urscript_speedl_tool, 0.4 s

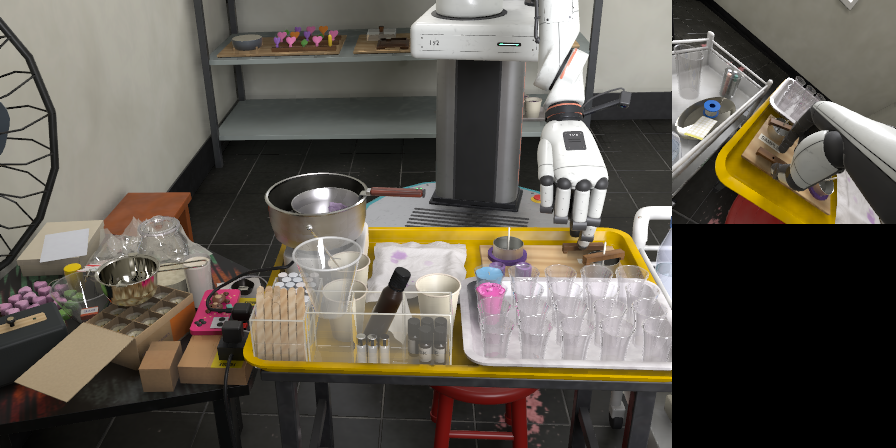R 395 608 1148, 0 100 -3, -5 -3 -100, 10, tips 21 44 177, 23 89 178, 8 62 106, -14 57 93, -30 55 85. Base. Camera 661, -2 44 90, 100 5 0

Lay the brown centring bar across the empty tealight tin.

speedl(in_tool([0.001, -0.001, 0.039, 0.01, 0.00, -0.01]), a=5)
rq_move(236)
set_thumb([0.000, 0.000, 0.000])
set_index([0.000, 0.000, 0.000])
set_middle([0.000, 0.000, 0.000])
set_ring([0.000, 0.000, 0.000])
set_little([0.000, 0.000, 0.000])
set_base([0.000, 0.000, 0.000])
